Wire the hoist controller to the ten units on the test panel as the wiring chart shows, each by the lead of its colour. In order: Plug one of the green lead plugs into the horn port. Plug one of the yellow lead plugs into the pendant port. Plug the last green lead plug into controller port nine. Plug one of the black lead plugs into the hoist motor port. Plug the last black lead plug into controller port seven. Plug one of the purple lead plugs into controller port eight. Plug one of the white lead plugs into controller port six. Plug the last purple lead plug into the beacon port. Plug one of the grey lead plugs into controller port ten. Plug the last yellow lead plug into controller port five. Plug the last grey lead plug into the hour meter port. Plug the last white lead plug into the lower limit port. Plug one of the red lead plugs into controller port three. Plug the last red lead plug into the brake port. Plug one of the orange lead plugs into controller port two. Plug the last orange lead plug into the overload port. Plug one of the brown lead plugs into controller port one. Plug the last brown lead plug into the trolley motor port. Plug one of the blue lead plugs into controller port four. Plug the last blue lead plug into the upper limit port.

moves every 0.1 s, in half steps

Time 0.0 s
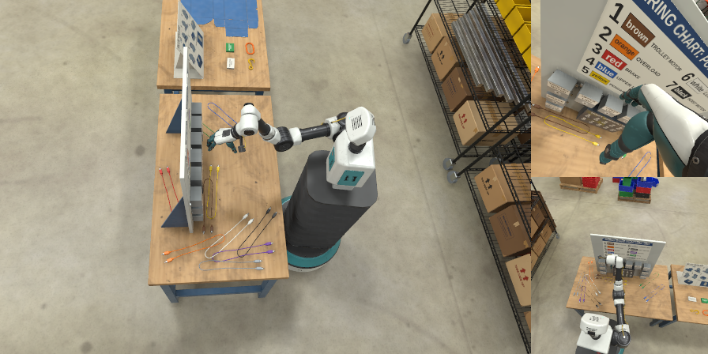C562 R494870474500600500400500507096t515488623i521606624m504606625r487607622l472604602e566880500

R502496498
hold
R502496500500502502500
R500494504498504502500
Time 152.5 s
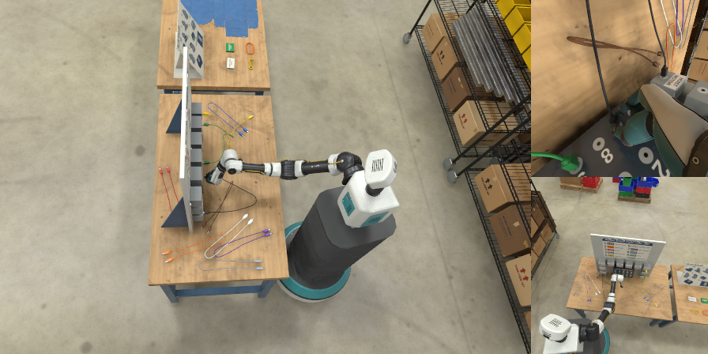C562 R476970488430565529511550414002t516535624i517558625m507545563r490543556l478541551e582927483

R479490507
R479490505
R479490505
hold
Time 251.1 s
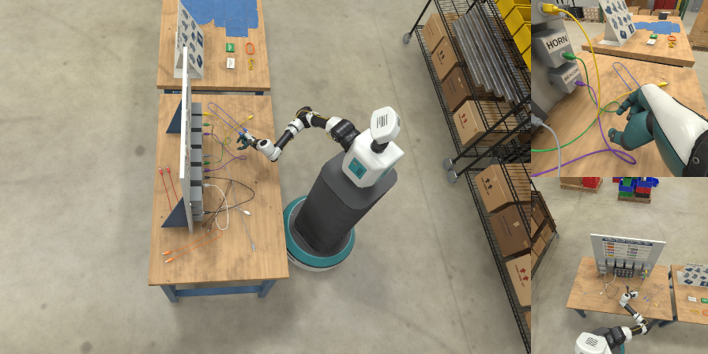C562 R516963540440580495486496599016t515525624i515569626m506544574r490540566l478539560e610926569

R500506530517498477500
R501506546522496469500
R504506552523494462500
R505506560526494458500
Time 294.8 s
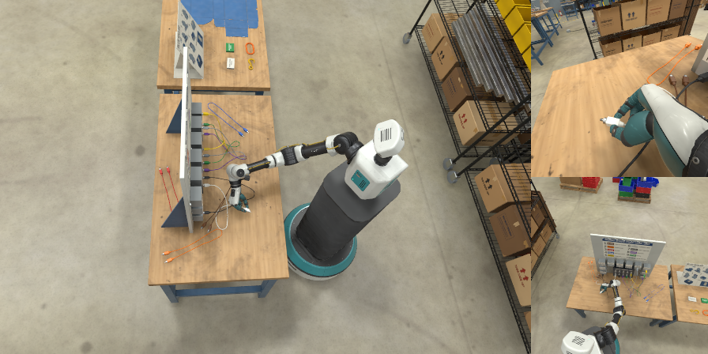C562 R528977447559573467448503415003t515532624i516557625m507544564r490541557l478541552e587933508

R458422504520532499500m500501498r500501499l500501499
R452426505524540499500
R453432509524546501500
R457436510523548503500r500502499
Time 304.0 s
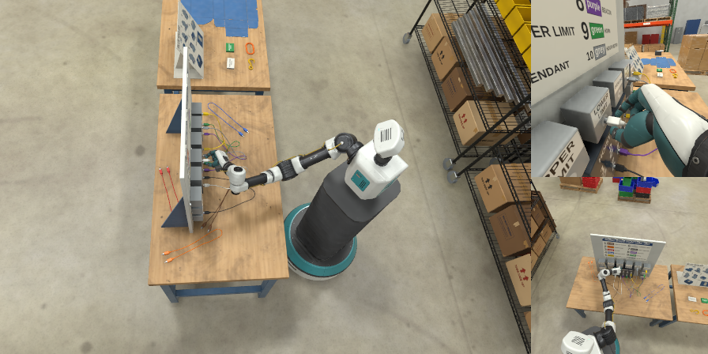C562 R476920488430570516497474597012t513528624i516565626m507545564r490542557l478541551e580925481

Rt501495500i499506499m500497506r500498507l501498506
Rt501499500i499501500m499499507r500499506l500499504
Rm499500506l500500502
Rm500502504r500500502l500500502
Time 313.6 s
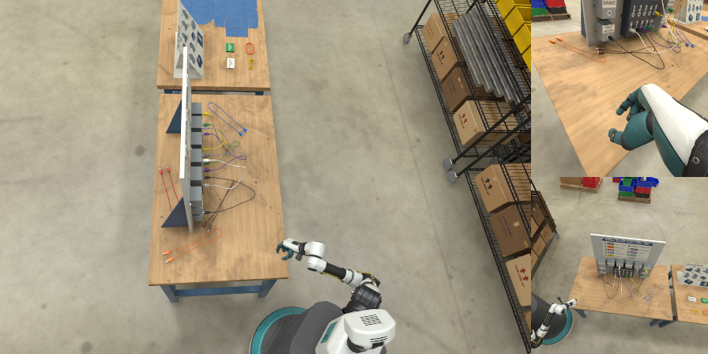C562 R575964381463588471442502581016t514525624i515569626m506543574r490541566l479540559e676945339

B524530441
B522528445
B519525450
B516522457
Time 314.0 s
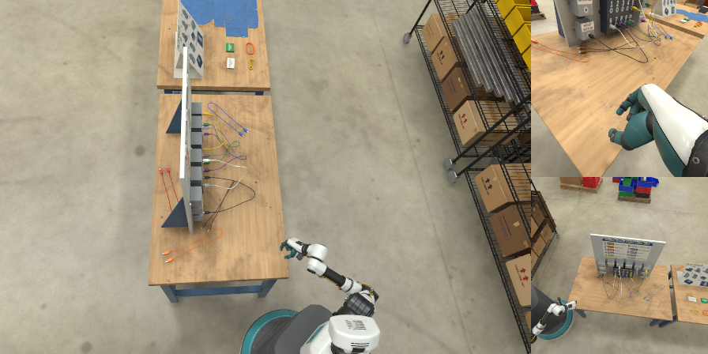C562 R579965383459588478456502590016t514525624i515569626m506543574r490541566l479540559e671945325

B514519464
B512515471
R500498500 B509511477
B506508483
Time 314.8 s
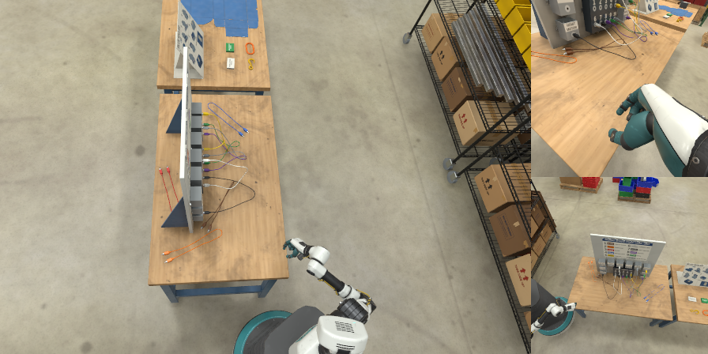C562 R582964385457588482466502594016t514525624i515569626m506543574r490541566l479540559e666945316

B510514500
B514519500
B518524501
B521529501
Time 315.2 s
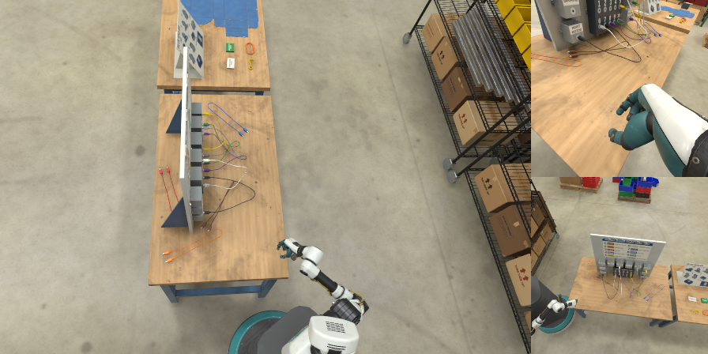C562 R572964384457588482466502594016t514525624i515569626m506543574r490541566l479540559e656946315

B524534501
B527538501
B530541501
B533545501
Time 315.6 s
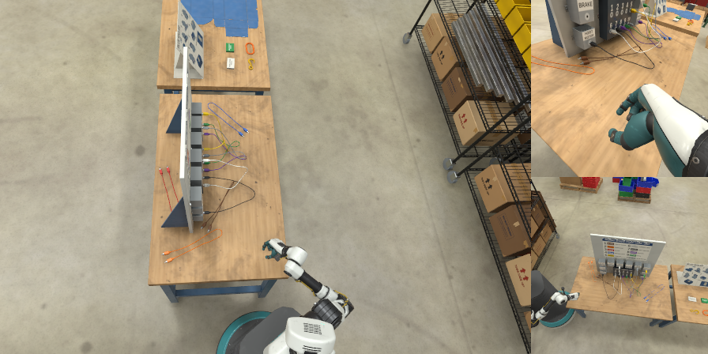C562 R552964383457588482465502594016t514525624i515569626m506543574r490541566l479540559e637946314

B536548501
B538552501
B540555501
B541557502
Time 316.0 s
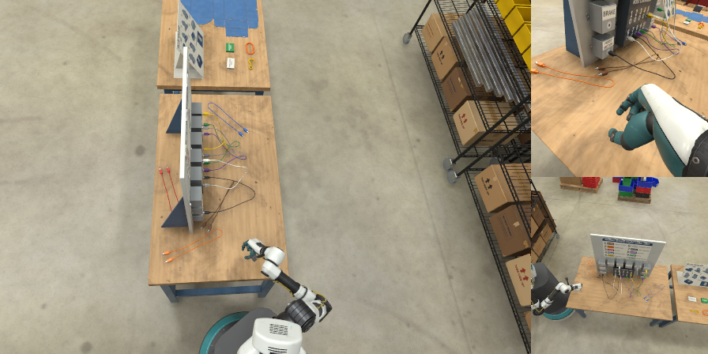C562 R525964382457588482465502594016t514525624i515569626m506543574r490541566l479540559e609945313

B541557502
B543559501
B544560501
B544560501
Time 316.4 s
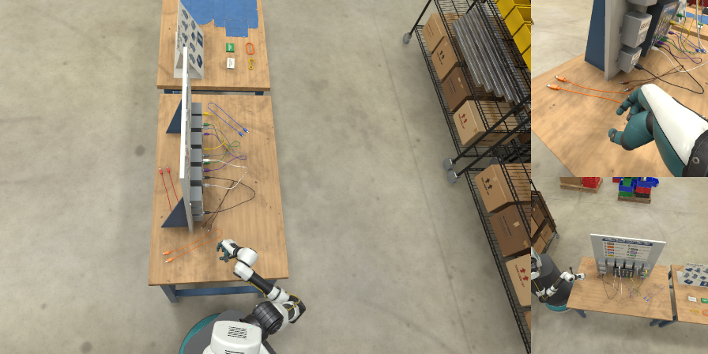C562 R493964380457588482465502594016t514525624i515569626m506543574r490541566l479540559e579945312

B544561501
B543559502
B543559502
B542557501
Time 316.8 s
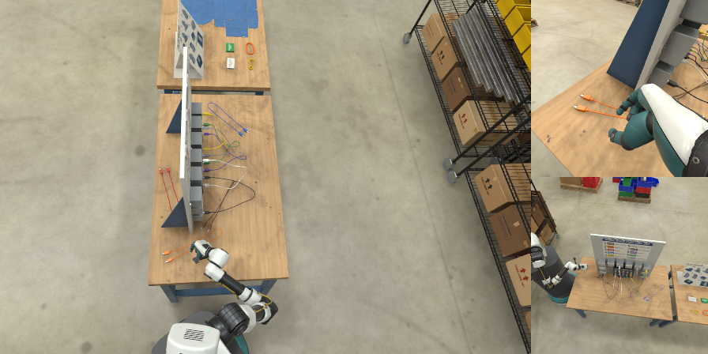C562 R461964378457588482464502593016t514525624i515569626m506543574r490541566l479540559e547945311

B541556501
B539553501
B536549501
B534547501
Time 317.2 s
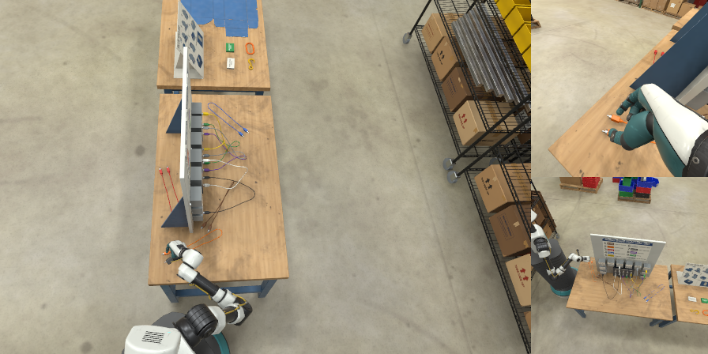C562 R435965376457588481464502593016t514525624i515569626m506543574r490541566l479540559e519945309

B531543501
B528540501
B525535501
B523531501
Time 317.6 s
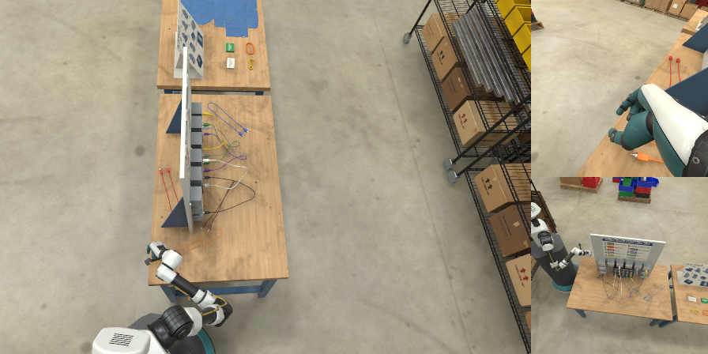C562 R413965374457588481464502593016t514525624i515569626m506543574r490541566l479540559e498945308

B520526501
B515521500
B512517500
B508511500
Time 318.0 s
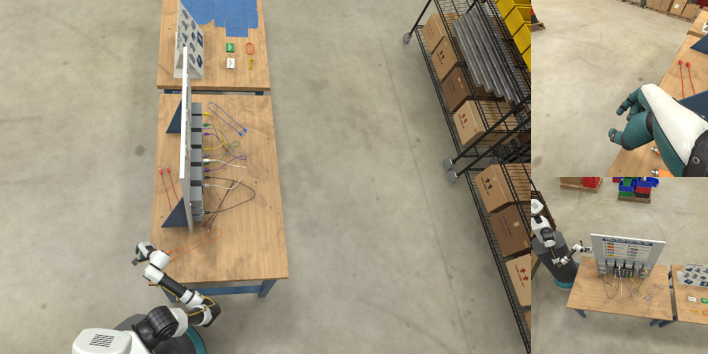C562 R399965374457588481464502593016t514525624i515569626m506543574r490541566l479540559e486945307

B504506500
hold
hold
hold
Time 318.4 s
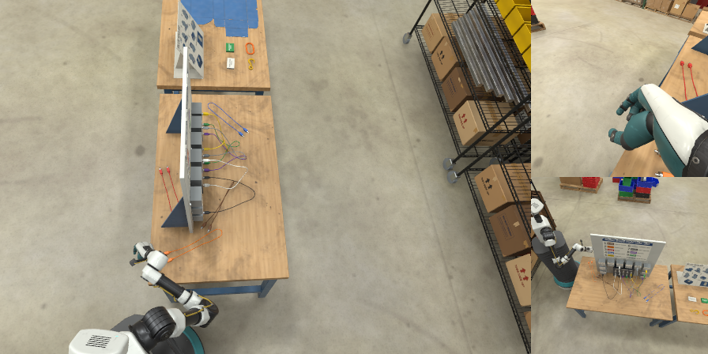C562 R397965373457588481464502593016t514525624i515569626m506543574r490541566l479540559e484945307

hold
hold
hold
hold
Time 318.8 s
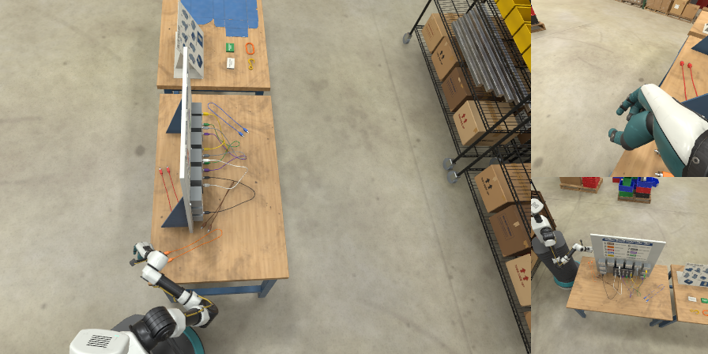C562 R397964373457588481464502593016t514525624i515569626m506543574r490541566l479540559e483945306

hold
hold
B501502497
B504505490
B507509483
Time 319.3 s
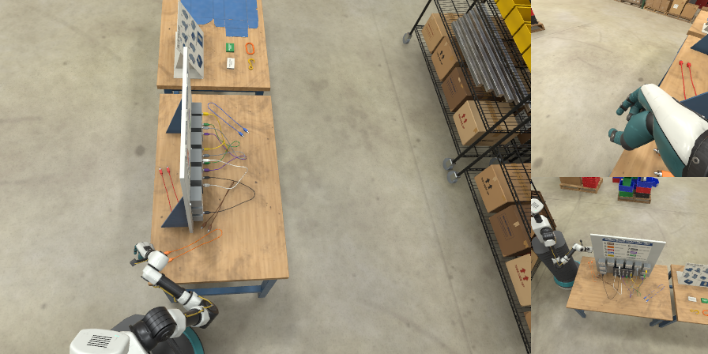C562 R398965373457588482465502594016t514525624i515569626m506543574r490541566l479540559e483945306

B511512476
B514516470
B517519463
B519522456
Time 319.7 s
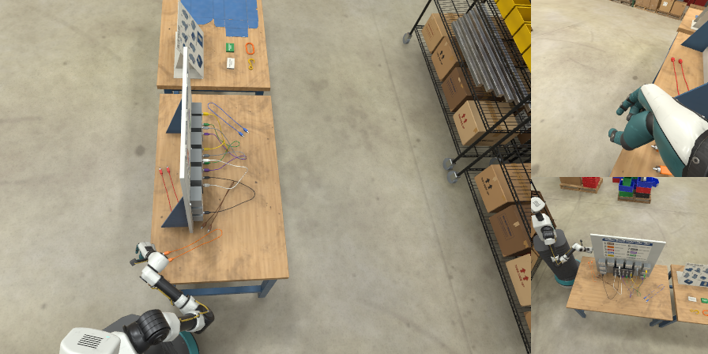C562 R399964374456588485472502596016t514525624i515569626m506543574r490541566l479540559e478946300

B522525450
B525527445
B527530439
B529532435
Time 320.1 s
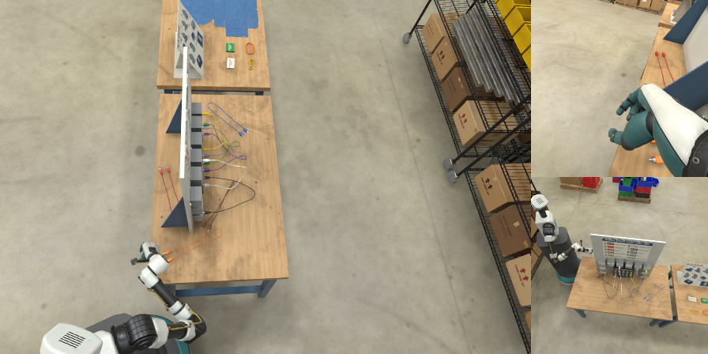C562 R403964376454588493489502599016t514525624i515569626m506543574r490541566l479540559e469945289

B532535430
B534536426
B536538422
B537539420
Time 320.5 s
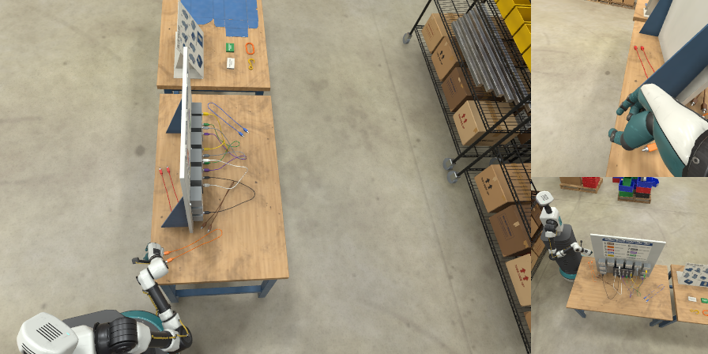C562 R409964377453588503511502599016t514525624i515569626m506543574r490541566l479540559e455945279

B538541417
B539541415
B540542414
B540542413
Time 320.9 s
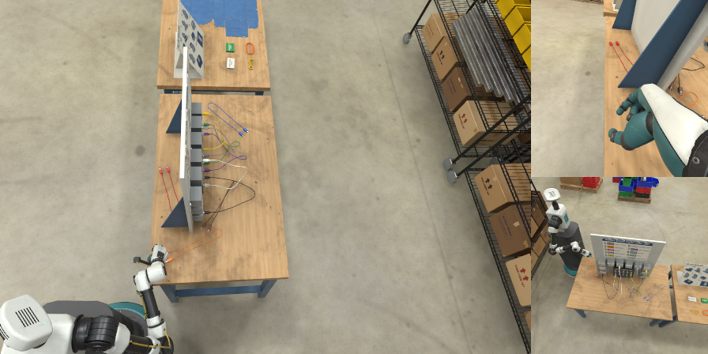C562 R414964377455588513532502595016t514525624i515569626m506543574r490541566l479540559e436945270

B540542413
B540542414
B539541415
B537539418
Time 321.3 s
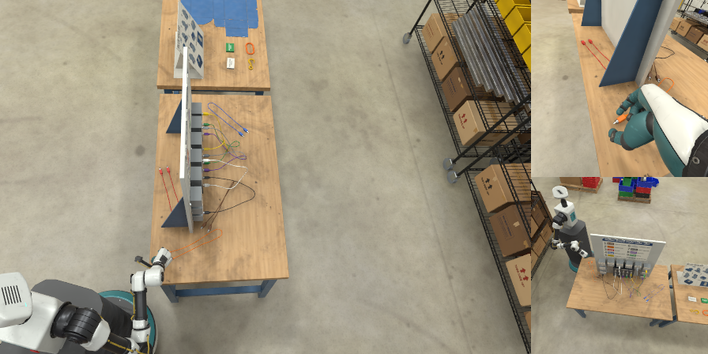C562 R421964376461588525557502582016t514525624i515569626m506543574r490541566l479540559e415945266

B537539418
B535538423
B534537426
B532534431
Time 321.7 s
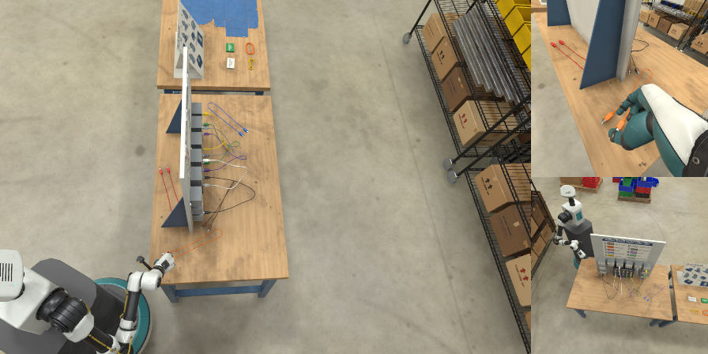C562 R427964372468588534575502566016t514525624i515569626m506543574r490541566l479540559e395945268

B530532435
B527530439
B525528444
B522525450
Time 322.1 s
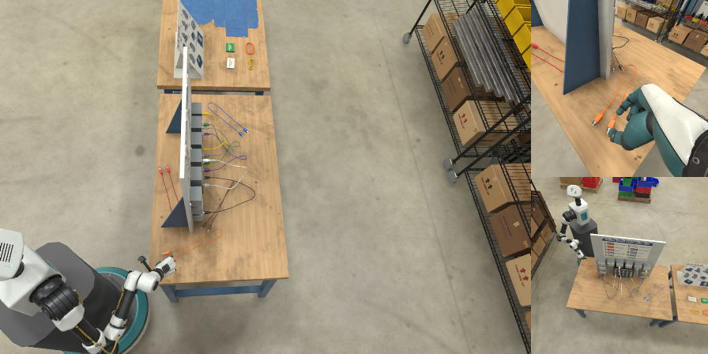C562 R431965369474588539586502552016t514525624i515569626m506543574r490541566l479540559e380945272

B519522457
B516518463
B514515469
B510512477
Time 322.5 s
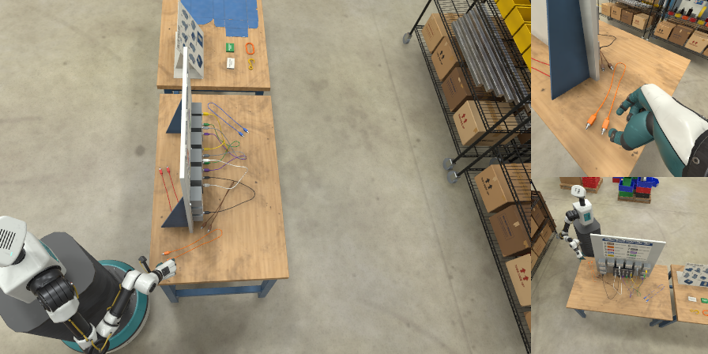C562 R433964367479588542591502541016t514525624i515569626m506543574r490541566l479540559e371945276

B507509484
B504505490
hold
hold
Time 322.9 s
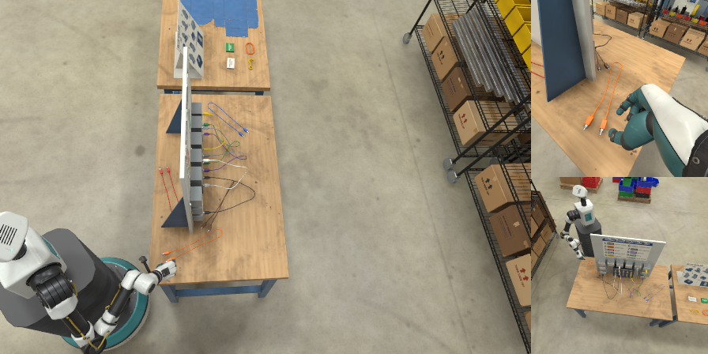C562 R433965366480588542592502538016t514525624i515569626m506543574r490541566l479540559e369945278

hold
hold
hold
hold
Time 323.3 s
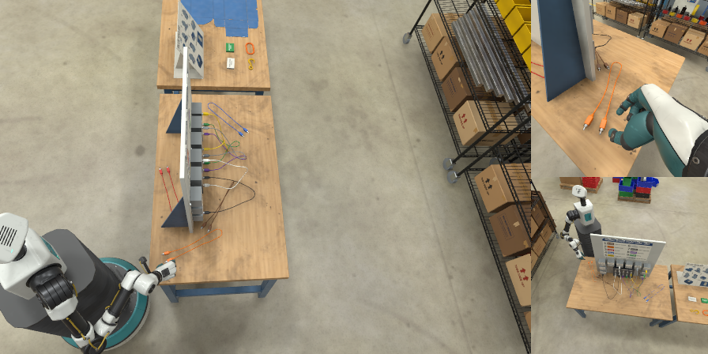C562 R433964366480588542592502538016t514525624i515569626m506543574r490541566l479540559e369945278

E514500
E541500
E571501
E589501
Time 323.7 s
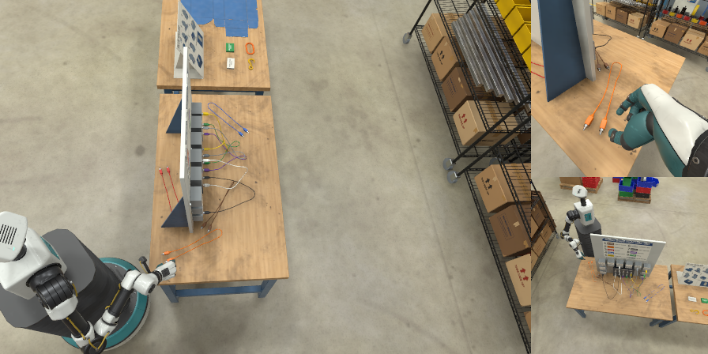C562 R433964366480588542592502538016t514525624i515569626m506543574r490541566l479540559e369945278

E584501
E558501
hold
hold
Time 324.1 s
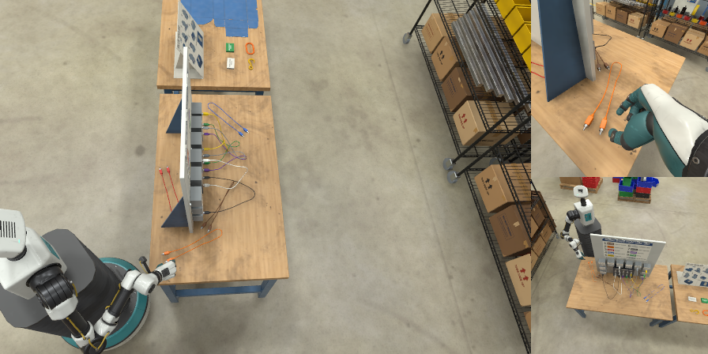C562 R433964366480588542592502538016t514525624i515569626m506543574r490541566l479540559e369945278

hold
hold
hold
hold
R477500505499490502500
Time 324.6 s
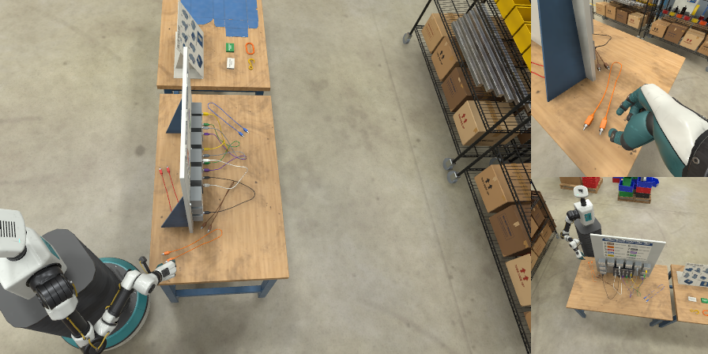C562 R433965366480588542592502538016t514525624i515569626m506543574r490541566l479540559e369945278

R459502507496482505500
R468500506497484503500
R488498504
hold
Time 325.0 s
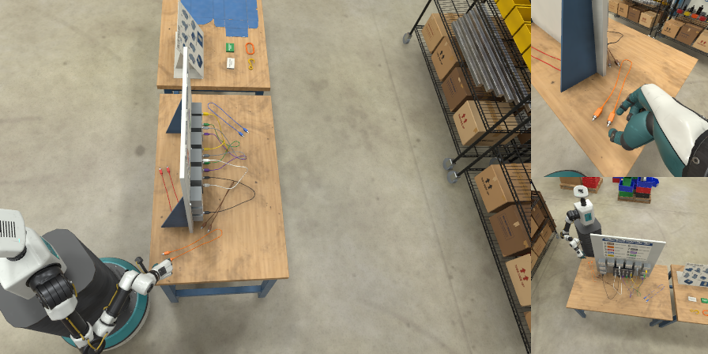C562 R427965367475589539588504547016t514525624i515569626m506543574r490541566l479540559e368945277

R499498502
B500501501
B500506509
B499516525
B497526542
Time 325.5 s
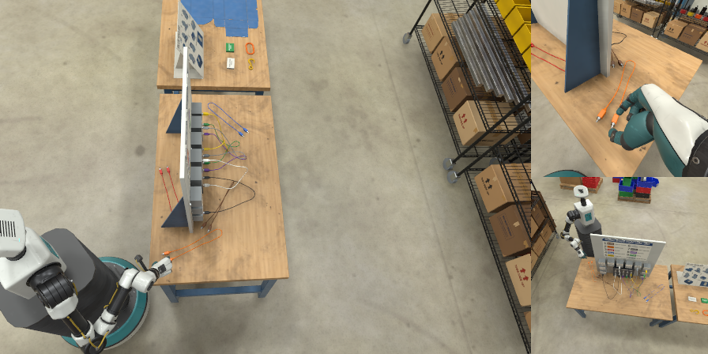C562 R425965371473588538587505550016t514525624i515569626m506543574r490541566l479540559e368945281

B496535555
B495541564
B495544568
B495541565
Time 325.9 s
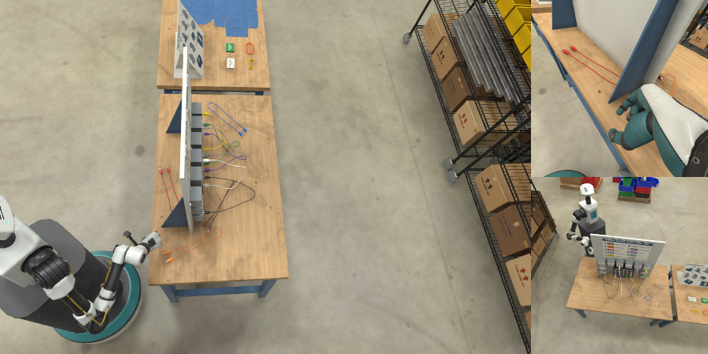C562 R405965402467589533576505564016t514525624i515569626m506543574r490541566l479540559e365946303

B496536556
B497528544
B498517527
hold
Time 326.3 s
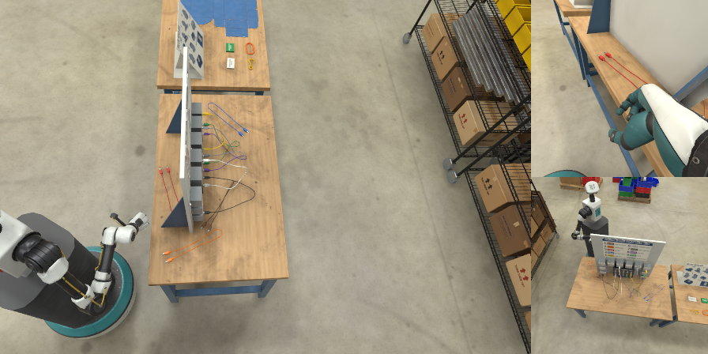C562 R388965422463589528567505574016t514525624i515569626m506543574r490541566l479540559e363944317

hold
hold
hold
hold
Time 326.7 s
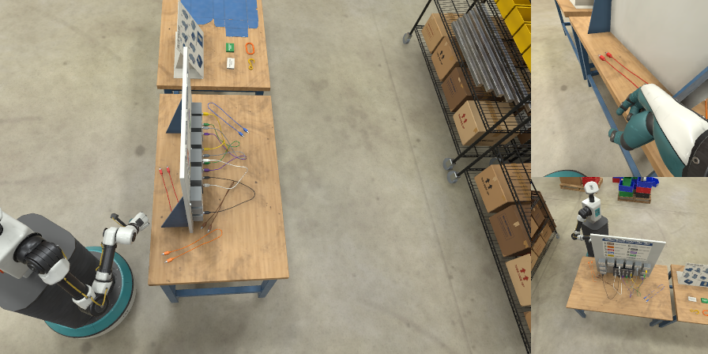C562 R389965421463588528567505574016t514525624i515569626m506543574r490541566l479540559e363945317

hold
hold
hold
hold
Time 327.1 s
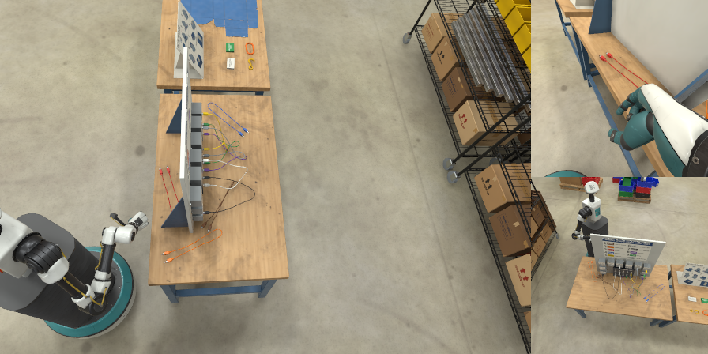C562 R388965422463589528567504574016t514525624i515569626m506543574r490541566l479540559e362945317

hold
hold
E488498
E462493
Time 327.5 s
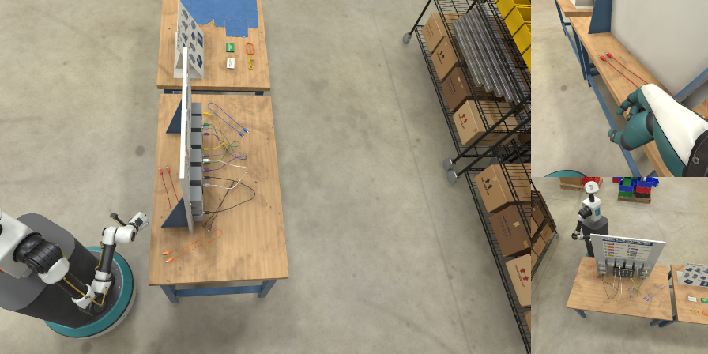C562 R388965422463589528567505574016t514525624i515569626m506543574r490541566l479540559e362945317

E432489
E413486
E415486
E439490
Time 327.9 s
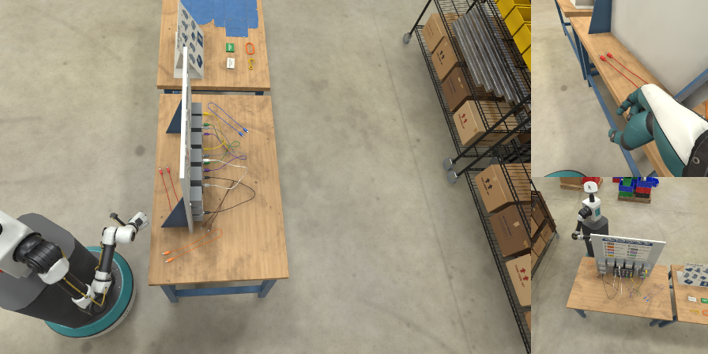C562 R388965422463589528567505574016t514525624i515569626m506543574r490541566l479540559e362945317

hold
hold
hold
hold
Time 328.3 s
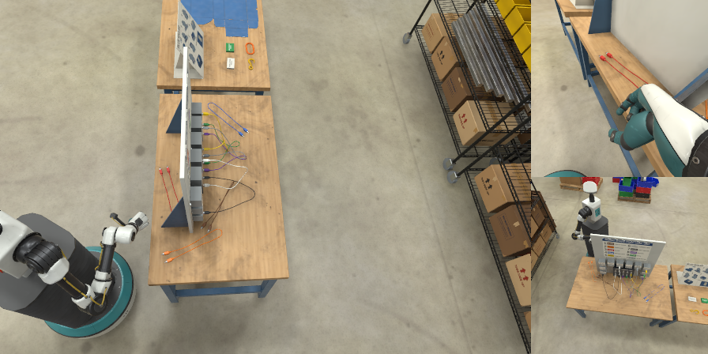C562 R388965422463589528567505574016t514525624i515569626m506543574r490541566l479540559e362945317

hold
hold
R507498531505504503500
R517498560511508505500
R526498585514510508500
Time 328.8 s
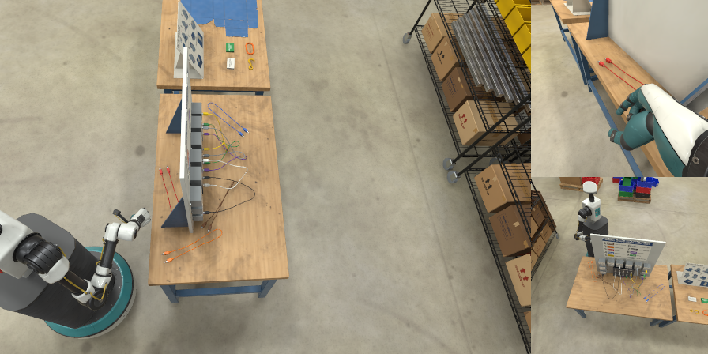C562 R391965430462586534569503572016t514525624i515569626m506543574r490541566l479540559e360949324

R531500597514512508500
R535504604514516508500
R537508607513518507500
R537512605511520507500
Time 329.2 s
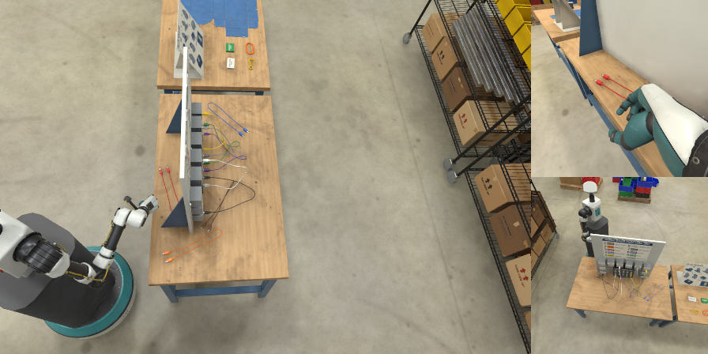C562 R398966452460579546577501564016t514525624i515569626m506543574r490541566l479540559e355954348

R537516605509522506500
R535518606509526504500
R530520607507528504500
R526520608508528502500
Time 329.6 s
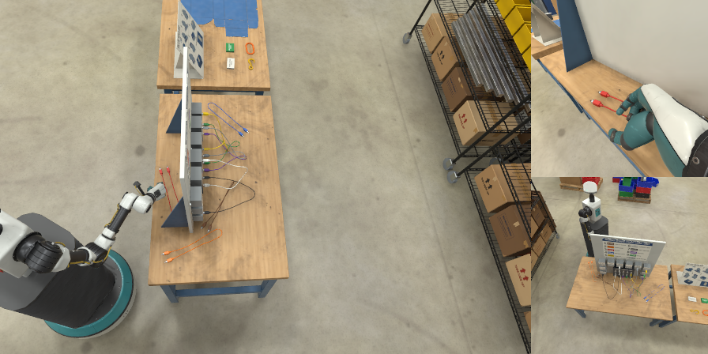C562 R406971475466575557587502550016t514525624i515569626m506543574r490541566l479540559e351951370

R521518604508526500500
R515518593506524500500
R512520575504520499500
R505534545502514499500
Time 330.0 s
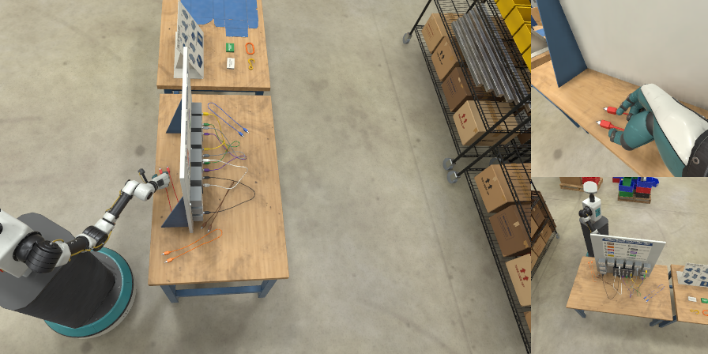C562 R410975493474572564593500537016t514525624i515569626m506543574r490541566l479540559e350944388

R501546519
R500534500
hold
hold
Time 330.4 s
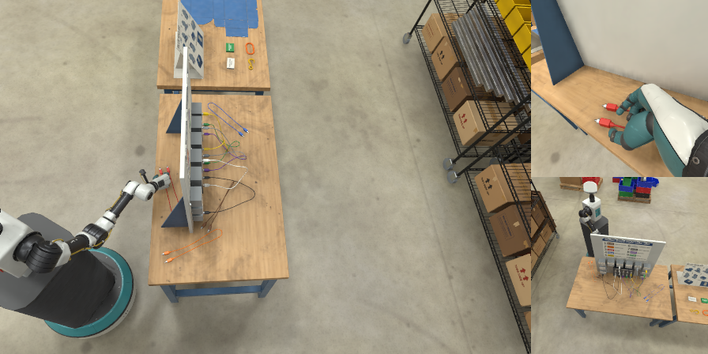C562 R410981494476572565594500535016t514525624i515569626m506543574r490541566l479540559e350943390

hold
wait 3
R497496497
hold
hold
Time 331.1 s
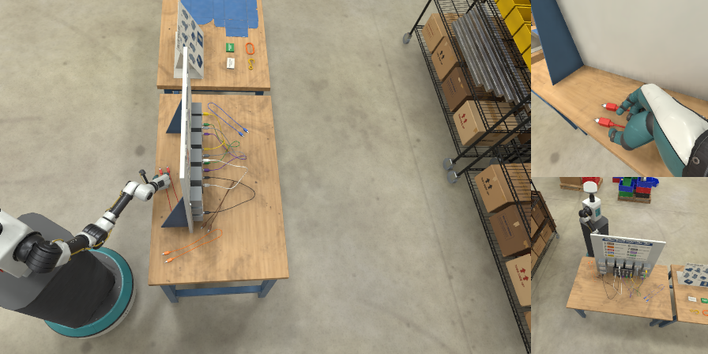C562 R410982494476572565594500535016t514525624i515569626m506543574r490541566l479540559e350943390

hold
R496500507502500501500
R494506515
R493512521
R493514521
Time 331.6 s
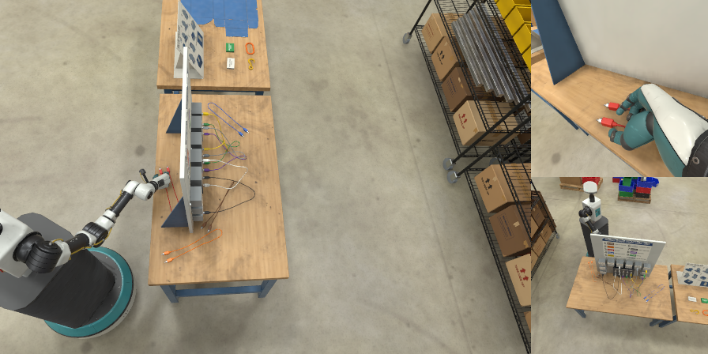C562 R409983497475572565594500535016t514525624i515569626m506543574r490541566l479540559e350941392

R493514519
R494514515
R495510513
R495508511
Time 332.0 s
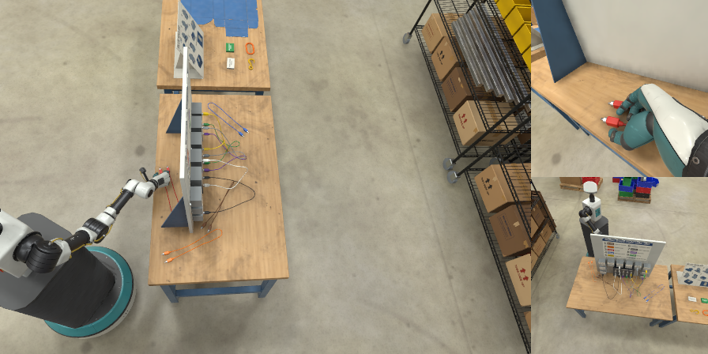C562 R408987500475572565594500535016t514525624i515569626m506543574r490541566l479540559e351938396

hold
hold
hold
Rt500504500i500494500
hold
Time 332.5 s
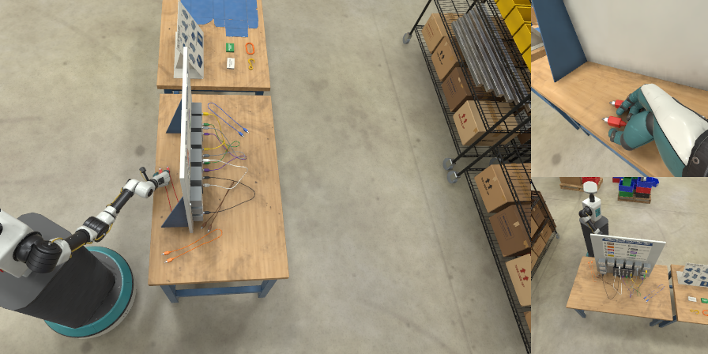C562 R408988501476572565594500535014t515526624i515567626m506543574r490541566l479540559e351937397

Rt500504500i500494500
Rt501503500i501494500
Rt501503500i501494500
Rt500503500i501494500
